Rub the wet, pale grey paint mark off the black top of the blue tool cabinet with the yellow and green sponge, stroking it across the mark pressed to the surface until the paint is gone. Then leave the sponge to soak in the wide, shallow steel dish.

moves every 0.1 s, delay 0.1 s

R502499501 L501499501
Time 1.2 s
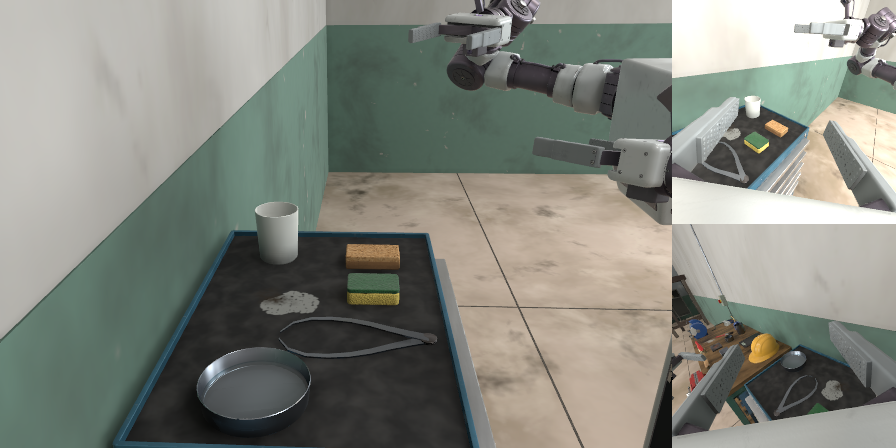C522 R543521502433507426426497567104e582544607 L575549435447507584584516552104e645598371

L496501503500499499500
L489503506499496498500
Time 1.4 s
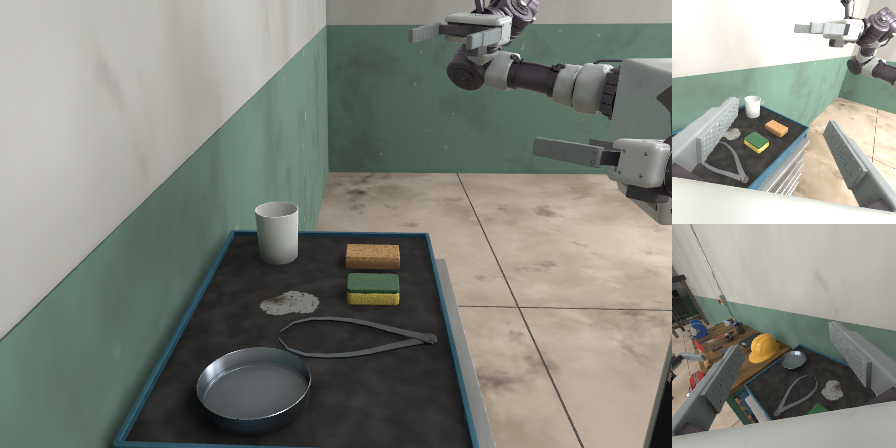C522 R543521502433507426426497567104e582544607 L575549435447507584584516552104e645598371

L477507512499493496500
L467511516498490495500
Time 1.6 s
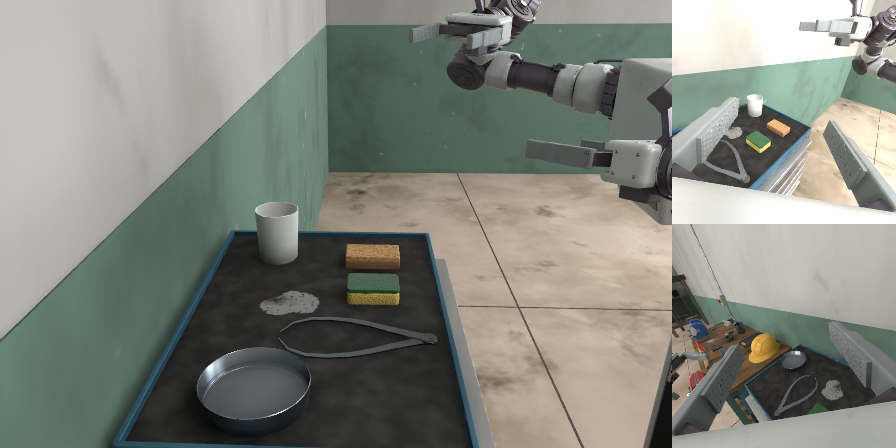C522 R543521502433507426426497567104e582544607 L572550436444509582583515555104e644597370

L458516520498488493500
L453518522498486492500
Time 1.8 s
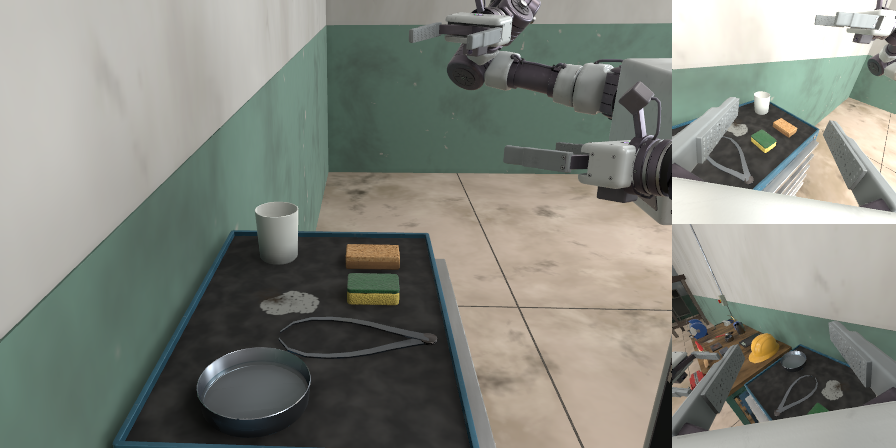C522 R543521502433507426426497567104e582544607 L564553440439512578579512560104e642595369

L457519521498486493500
L465517518498488494500e485461487
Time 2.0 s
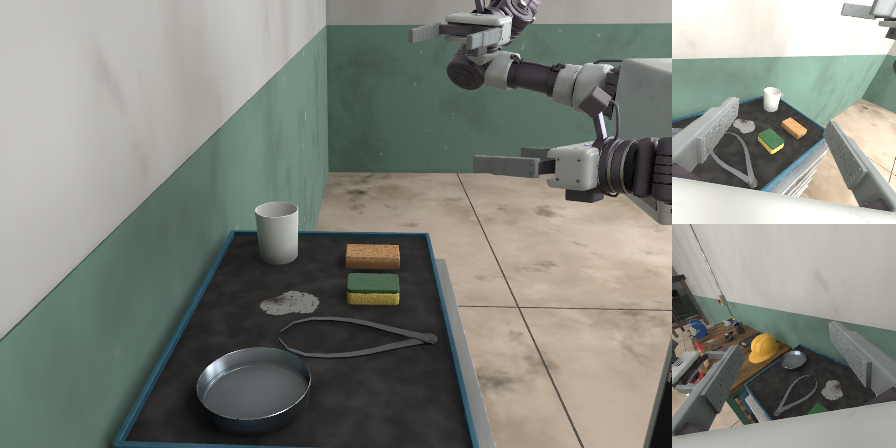C522 R543521502433507426426497567104e582544607 L554557444433517572574508567104e638589367

L472515516499490495500e488456488
L475514515499491495500e485453490
